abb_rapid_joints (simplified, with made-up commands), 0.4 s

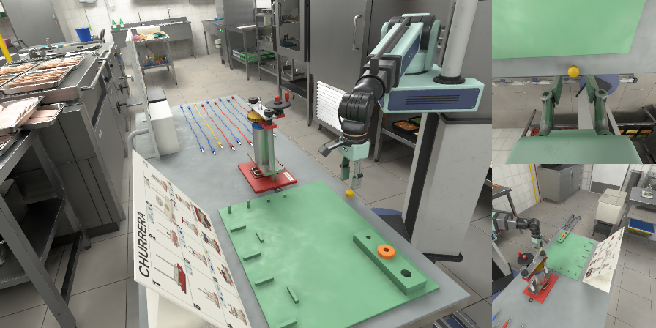R joints -65 78 33 33 0 -79 34, 268 466 59, 0 0 -100, 51 -86 0, 42. Torso joints 703. Base. Camera 372 1265 568, 22 -84 -49, -97 -20 -9
MoveAbsJ [-64.9,78.3,33.0,33.0,0.1,-78.6,34.1], v10, fine, tool0;
g_MoveTo 42.4;
Set_torso [702.8];
Set_base [0.0,0.0,0.0];

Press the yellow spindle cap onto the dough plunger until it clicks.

MoveAbsJ [-64.9,77.3,33.7,33.7,0.2,-77.5,34.1], v10, fine, tool0;
Set_base [0.0,0.1,0.0];
